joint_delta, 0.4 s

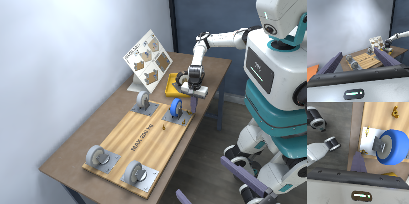R joints 59 56 -77 128 -115 91 15, 348 -223 54, 5 -3 -100, 82 -57 6, 0. L joints 10 71 21 81 -34 83 -62, 460 406 427, 46 -89 -7, -89 -46 3, 128. Torso joints 329. Base. Camera 536 686 919, 2 -77 -64, -98 10 -15

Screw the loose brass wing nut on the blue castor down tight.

R521464511485520525512500 L501500499499500500499500 B500500500
